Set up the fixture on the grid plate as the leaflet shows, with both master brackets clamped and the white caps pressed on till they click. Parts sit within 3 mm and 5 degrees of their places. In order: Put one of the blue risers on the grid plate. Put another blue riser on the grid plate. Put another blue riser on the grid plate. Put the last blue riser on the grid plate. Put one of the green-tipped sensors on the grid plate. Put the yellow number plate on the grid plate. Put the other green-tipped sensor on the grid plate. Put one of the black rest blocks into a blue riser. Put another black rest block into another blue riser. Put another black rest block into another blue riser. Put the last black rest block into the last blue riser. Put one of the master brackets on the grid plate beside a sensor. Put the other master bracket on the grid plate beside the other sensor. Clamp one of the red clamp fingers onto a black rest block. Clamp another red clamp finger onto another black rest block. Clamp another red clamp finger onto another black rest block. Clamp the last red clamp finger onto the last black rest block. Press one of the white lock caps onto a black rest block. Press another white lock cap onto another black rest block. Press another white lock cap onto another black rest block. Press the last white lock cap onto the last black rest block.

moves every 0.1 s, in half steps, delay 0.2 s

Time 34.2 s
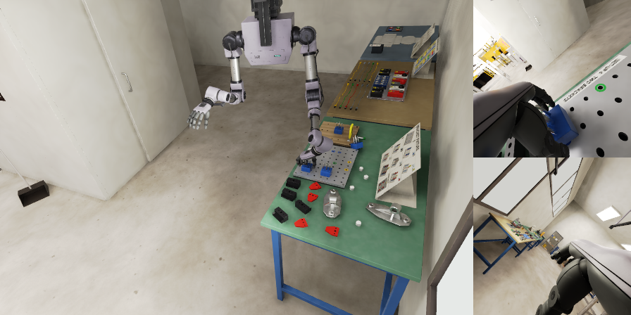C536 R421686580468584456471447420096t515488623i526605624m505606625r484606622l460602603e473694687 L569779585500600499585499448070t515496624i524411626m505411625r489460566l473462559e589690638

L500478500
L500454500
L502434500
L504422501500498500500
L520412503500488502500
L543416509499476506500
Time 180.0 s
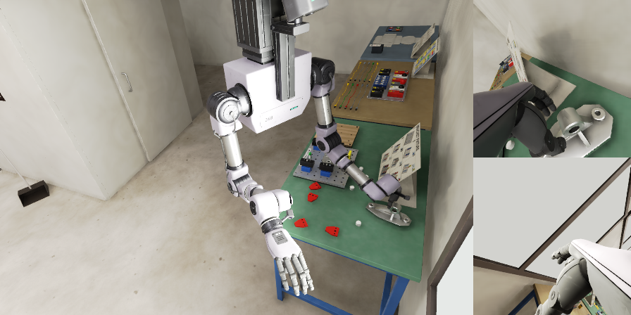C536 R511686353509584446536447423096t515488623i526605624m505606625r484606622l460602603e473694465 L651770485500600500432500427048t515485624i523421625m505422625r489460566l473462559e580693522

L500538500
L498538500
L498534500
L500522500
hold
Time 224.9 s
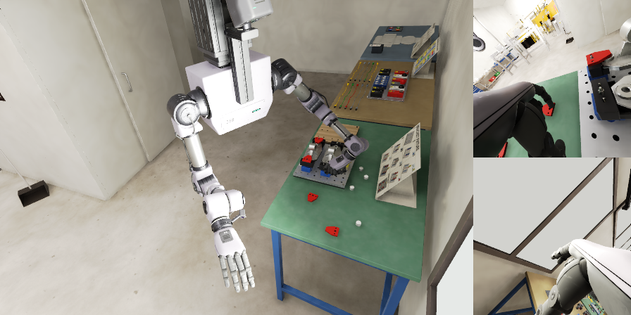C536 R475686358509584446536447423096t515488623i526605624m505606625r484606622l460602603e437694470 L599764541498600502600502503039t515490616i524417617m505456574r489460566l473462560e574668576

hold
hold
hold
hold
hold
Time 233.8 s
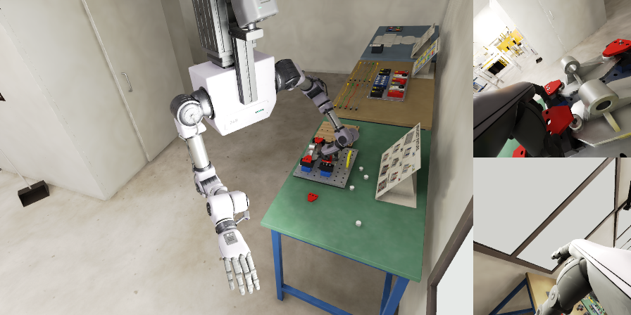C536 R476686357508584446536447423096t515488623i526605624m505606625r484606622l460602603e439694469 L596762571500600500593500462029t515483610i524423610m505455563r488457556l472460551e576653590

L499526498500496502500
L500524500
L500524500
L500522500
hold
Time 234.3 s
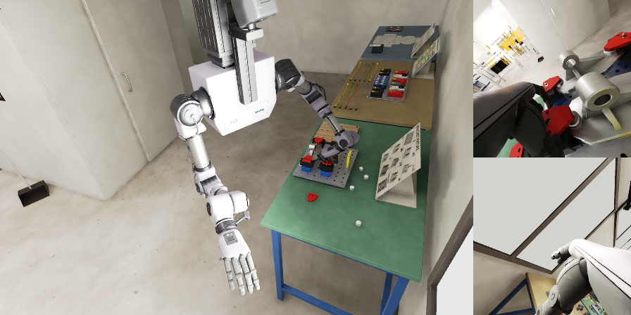C536 R476686357508584446536447423096t515488623i526605624m505606625r484606622l460602603e439694469 L596767571499600500593501464029t515483610i524423610m505455563r488457556l472460551e573659587

L500504500
hold
hold
Lt504483496i499517494
Lt501494499i499506498
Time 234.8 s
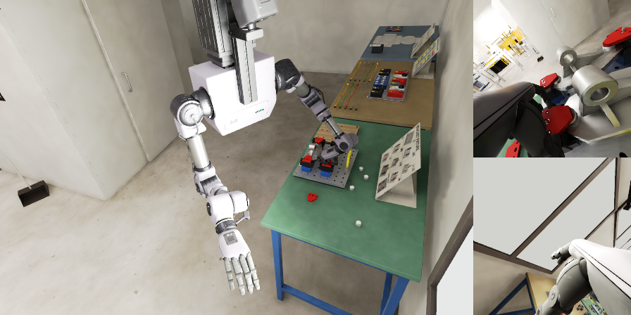C536 R476686357508584446536447423096t515488623i526605624m505606625r484606622l460602603e439694469 L596770571499600500593501464029t515483609i524423610m505455563r488457556l472460551e571663585

Lt500500501i500500501
Lt499501501
Lt500501502i500500502
hold
Lt500500502i500501502
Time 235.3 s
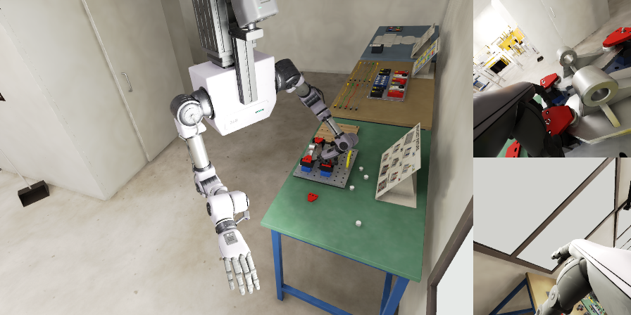C536 R476686357508584446536447423096t515488623i526605624m505606625r484606622l460602603e439694469 L596769571499600500593501464031t514485610i524421611m505455563r488457556l472460551e571663585

L500500500t500501503i500500503
L500482500t500502505i500498506
L497464495t500503504i500497505
L481456475500502500500t500502503m500500501
L463462450500504500500t500502501i500499500m500501505r500502505l500501504
L444474426500504502500t501502500i500499499m500500506r500503506l501502505
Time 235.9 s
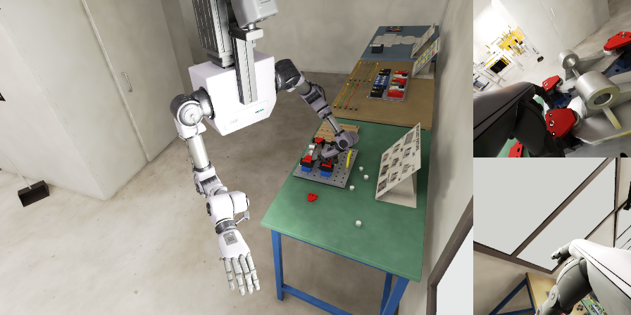C536 R476686357508584446536447423096t515488623i526605624m505606625r484606622l460602603e439694469 L596765570499600500593501464035t514487615i524419618m505455563r488457556l472460551e573658588

L438488417500504502500m500500506r500503507l501502506
L432496409500506500500m500500506r500501505l500501504
L432504409500506500500m500501505r500500504l500500503
L434516409500506500500t500501500
L440532417500506500500l500500501
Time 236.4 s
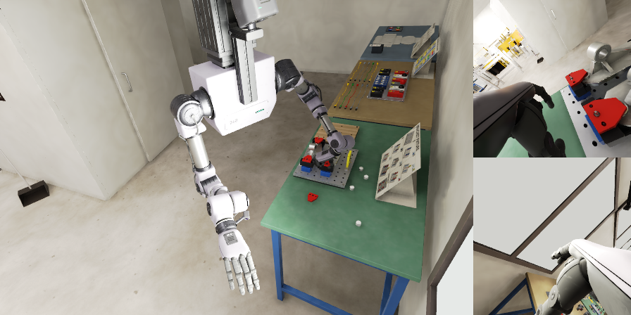C536 R476686357508584446536447423096t515488623i526605624m505606625r484606622l460602603e439694469 L582759552499600500592501460038t515489616i524418617m505456571r489461564l473462558e567661589

L444554424500506500500
L455572439500506498500
L467580457
L483574477500504498500
L492564492
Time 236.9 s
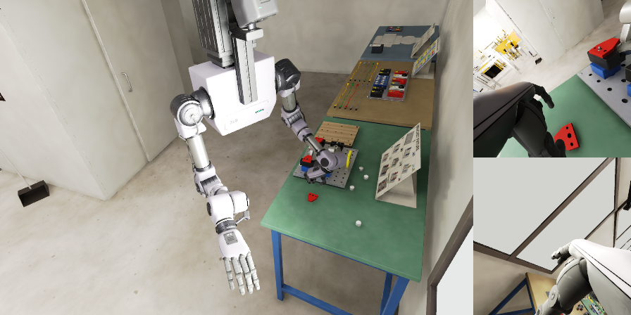C536 R476686357508584446536447423096t515488623i526605624m505606625r484606622l460602603e439694469 L567770531499600500589501455038t515490616i524417617m505457574r489460566l473462559e543684570

L497548497500504500500
L500526500
L500508500
hold
hold
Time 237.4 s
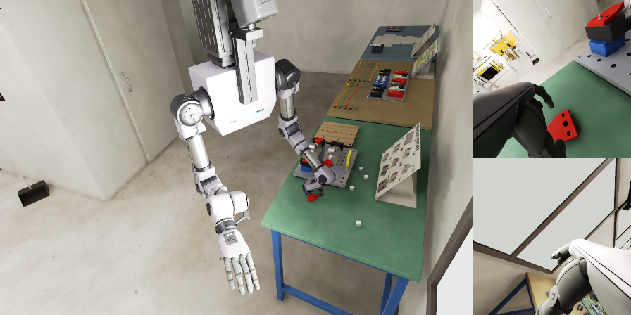C536 R476686357508584446536447423096t515488623i526605624m505606625r484606622l460602603e439694469 L564785528499600500588501452038t515490616i524417617m505457574r489460566l473462560e539690557

L500520500
L500538500
L500540500
L502532500
L500518500
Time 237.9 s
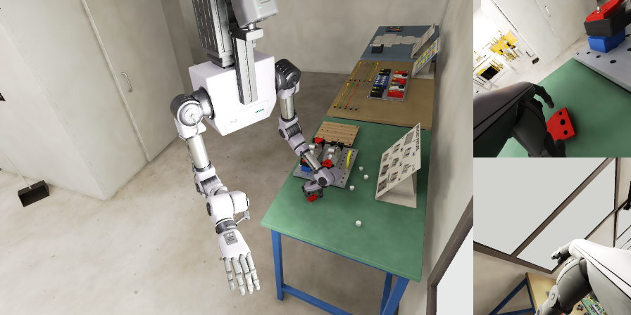C536 R476686357508584446536447423096t515488623i526605624m505606625r484606622l460602603e439694469 L564789528499600500588501453038t515490616i524417617m505457574r489460566l473462560e539691554

hold
L498512501498500500500
hold
hold
L498512501t501499498i500504498
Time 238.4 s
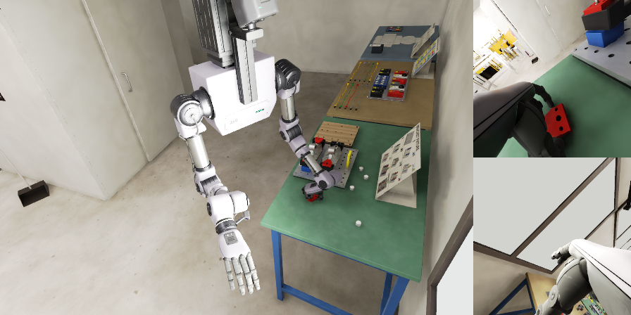C536 R477686357509584446536447423096t515488623i526605624m505606625r484606622l460602603e439694469 L565792528500600501588500453038t515489615i524416616m505457574r489460566l473462560e539691551

Lt500496494i499507494
Lt500492494i499510494
Lt500495496i500505496
Lt501497500i500503500
Lt501489500i499512498m500500498r500500498l500500498
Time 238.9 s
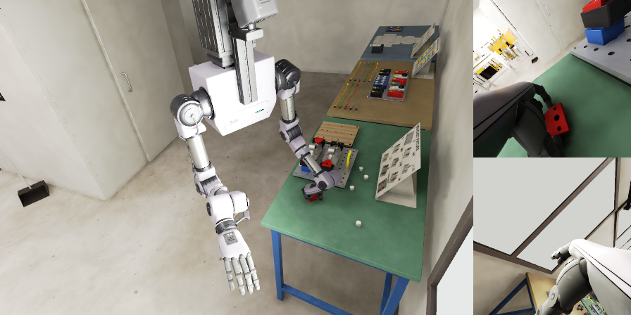C536 R476686357508584446536447423096t515488623i526605624m505606625r484606622l460602603e439694469 L564793528500600500588500453030t515485610i524422611m505457574r489460566l473462560e540692551

Lt502480497i499520494m500500497r500500497
Lt502477495i498522492m500500497r500500497l500500497
Lt502477493i498521491m500500497r500500497
Lt503478494m500500497r500500497l500500498
Lm500500497r500500497l500500498
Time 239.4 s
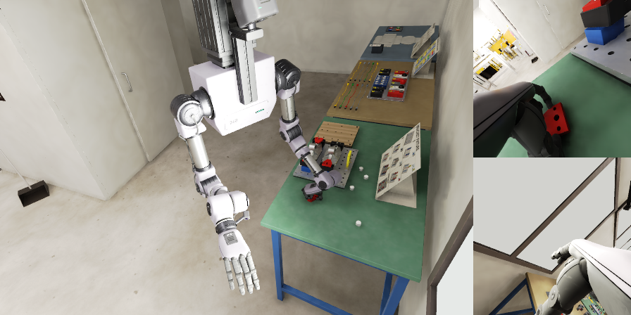C536 R476686357508584446536447423096t515488623i526605624m505606625r484606622l460602603e439694469 L564793528500600500588500453028t514483610i524423611m505457571r489460563l473462557e540691551

Lm500500497r500499497l500500498
hold
L500498500m500500497r500499498l500499498
L500478500
L500456502500502500500m500499497r500499498l500499498
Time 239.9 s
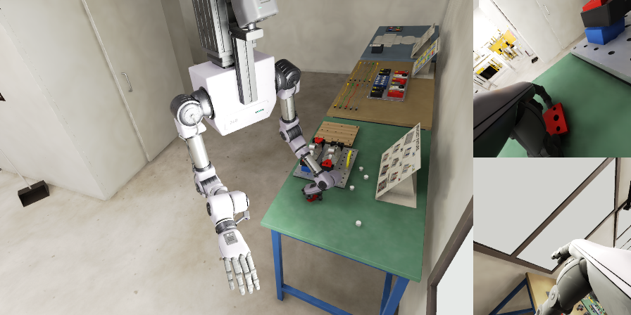C536 R476686357508584446536447423096t515488623i526605624m505606625r484606622l460602603e439694469 L564793528500600500588500453028t513483610i524423611m505457566r488459558l473462554e540691551

L501436504
L501422502500504500500
L503410503500504500500t505478494m500499499r500499499l500499499
L503400505502504500500
L506398510502506500500
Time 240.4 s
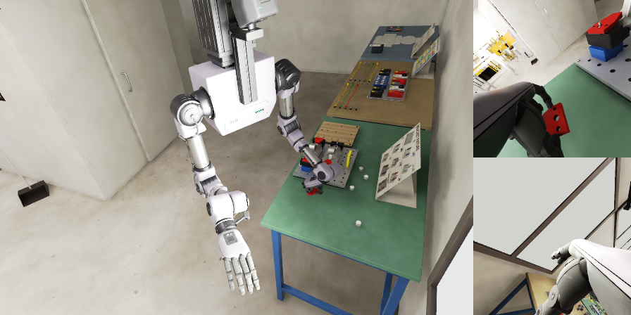C536 R476686357509584446536447423096t515488623i526605624m505606625r484606622l460602603e439694469 L564778528501600499587499451028t513483610i524423611m505456563r488458556l473461552e538689560

L509396513500506502500
L514396520500504502500
L518402527500504500500
L527418542502506500500
L536438556501506502500
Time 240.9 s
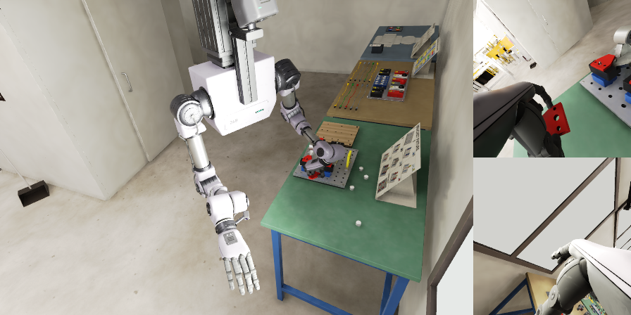C536 R476686357509584446536447423096t515488623i526605624m505606625r484606622l460602603e439694469 L567750531501600500585499447029t514483610i524423611m505455562r488457555l472460551e545679578

L540464561
L539486559500504502500
L533498549
L525500539500502502500
L515500522
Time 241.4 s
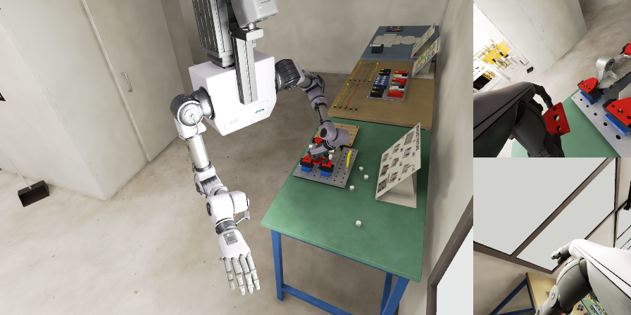C536 R476686357509584446536447423096t515488623i526605624m505606625r484606622l460602603e439694469 L576739546501600500582499443029t514483610i524423611m505455562r488457555l472460551e575650593

hold
hold
hold
hold
B500506504
B501517510
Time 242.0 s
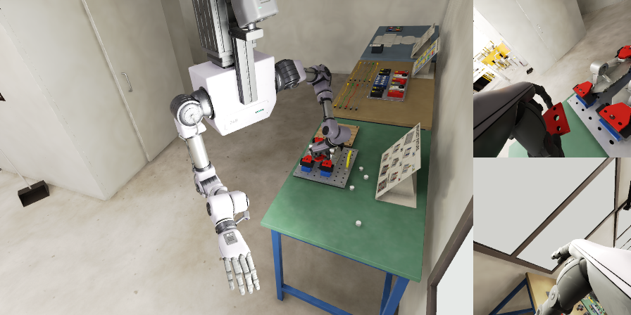C536 R476686357508584446536447423096t515488623i526605624m505606625r484606622l460602603e439694469 L578739550500600500582500443029t514483610i524423611m505455562r488457555l472460551e583640592

B502531517
B502543523
B502552529
B502558533
B503564536
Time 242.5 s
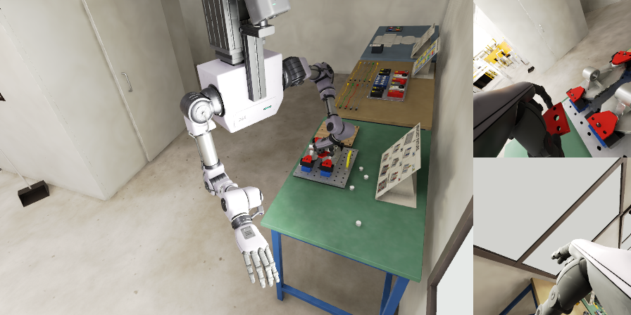C536 R494686362511584447539447425096t515488623i526605624m505606625r484606622l460602603e451694472 L586740559500600500585500447029t514483610i524423611m505455562r488457555l472460551e590640602

B503567537
B503564536
B503559533
B502554530
B502547526
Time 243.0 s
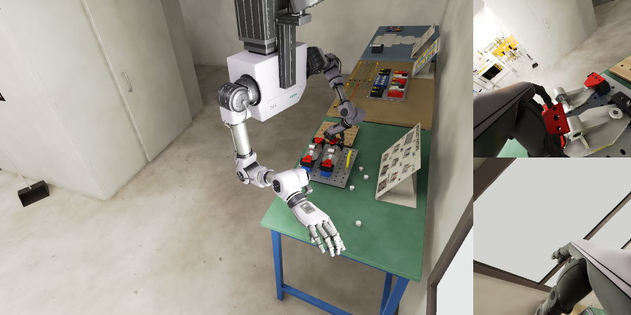C536 R543686381518584449549447430096t515488623i526605624m505606625r484606622l460602603e486694485 L609739589500600500591500458029t514483610i524423611m505455562r488457555l472460551e606640632

L498500500 B502535520
B502524514
B501511507
hold
hold
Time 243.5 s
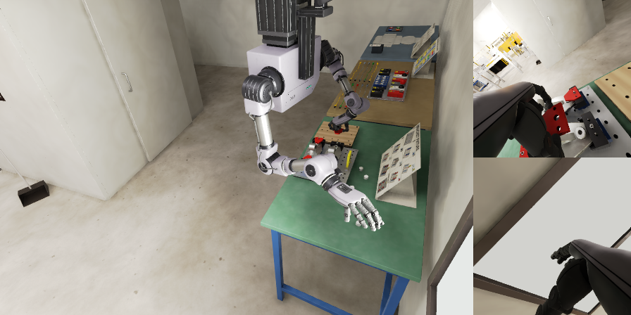C536 R574686398522584450554447435096t515488623i526605624m505606625r484606622l460602603e508694496 L622739611500600500594500466029t514483610i524423611m505455562r488457555l472460551e615640653

hold
Lt505478494
hold
hold
L506502518
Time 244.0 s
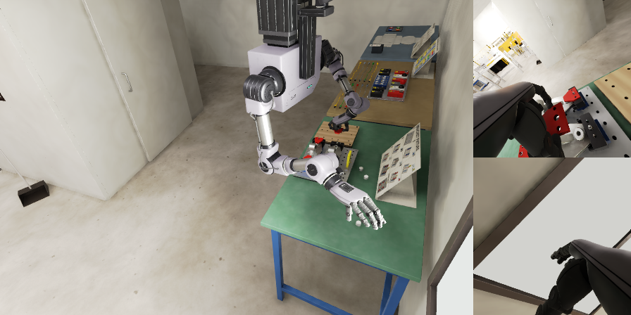C536 R574686398522584450555447435096t515488623i526605624m505606625r484606622l460602603e508694496 L621739611500600500594500466029t515483610i524423611m505455562r488457555l472460551e615640653

L512510536500502500500
L515538539500504500500
L508568525500504500500
L500578510
L501574504500504498500
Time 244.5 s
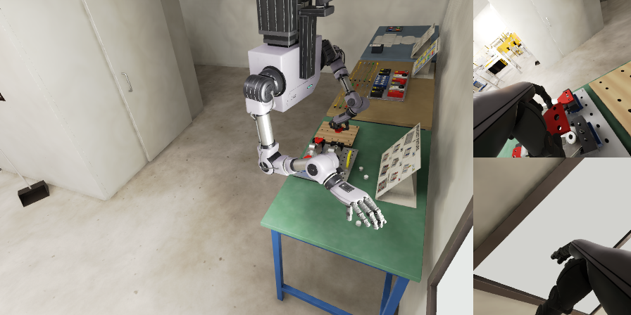C536 R574686398522584450555447435096t515488623i526605624m505606625r484606622l460602603e508694496 L624743617500600500594500465029t516483610i524423611m505455562r488457555l472460551e614640654

L501564502
L496550499
L500528500
L500508500502502500500
L500500500
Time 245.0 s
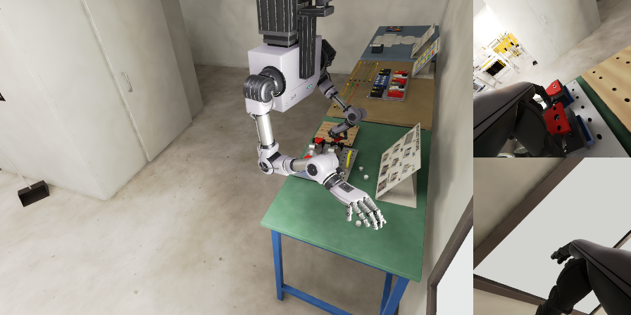C536 R574686398522584450555447435096t515488623i526605624m505606625r484606622l460602603e509694496 L624761618500600500593500463029t516483610i524423611m505455562r488457555l472460551e595664645

hold
L500502500
L502510500494498501500
L502520499492498500500
L502522500494500501500
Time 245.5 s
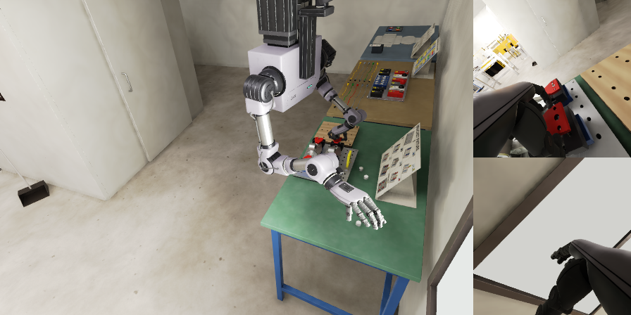C536 R574686398522584450555447435096t515488623i526605624m505606625r484606622l460602603e508694496 L624762619500600501593500462029t516483610i524423611m505455562r488457555l472460551e594666643

L499522498
L500522500
L500520500
L500514500
hold
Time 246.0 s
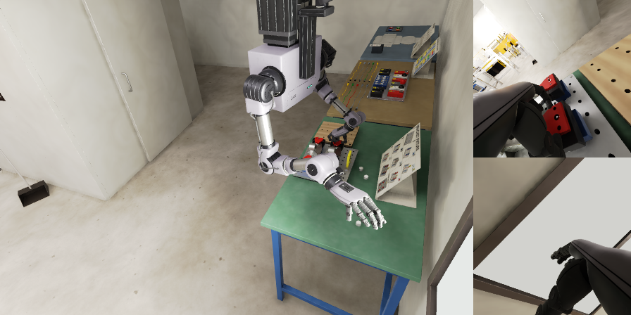C536 R574686398522584450555447435096t515488623i526605624m505606625r484606622l460602603e508694496 L624768618499600496593499463029t516483610i524423611m505455562r488457555l472460551e593669640

L500500500
hold
Lt502483496i498516495
Lt501494499i500506499
Lt500500501i500500501
Lt500501501i500500501
Lt500500502i500499502
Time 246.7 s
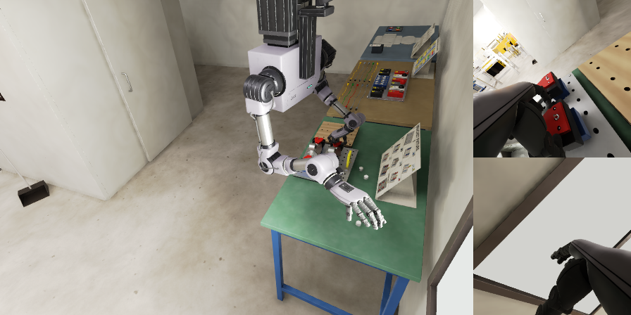C536 R574686398522584450555447435096t515488623i526605624m505606625r484606622l460602603e508694496 L624769618499600496593499463030t516484610i524423611m505455562r488457555l472460551e593671639

Li500500502
Li500500502
L500500500t501500503i500499503
L500482500t501502504i500498505
L500466500t500502504i500497505
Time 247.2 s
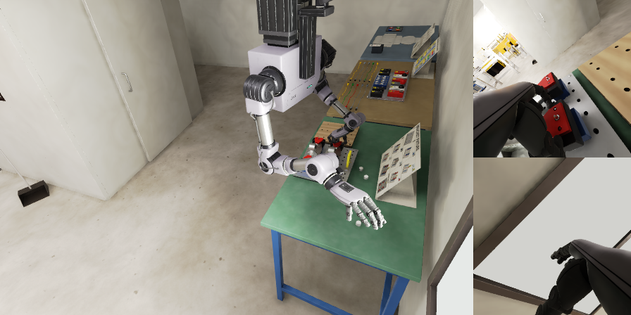C536 R574686398522584450555447435096t515488623i526605624m505606625r484606622l460602603e508694496 L624769618499600496593499463032t515486612i524422612m505455562r488457555l472460551e593671639

L500472502t500501502m500500501r500500501
L500490500t499501500i500499500m500501505r500502505l500501504
Lt500501499i500499499m500501506r500503506l501502505
Lm500500506r500502507l501502506
Lt500501499i500499499m500501506l500500504
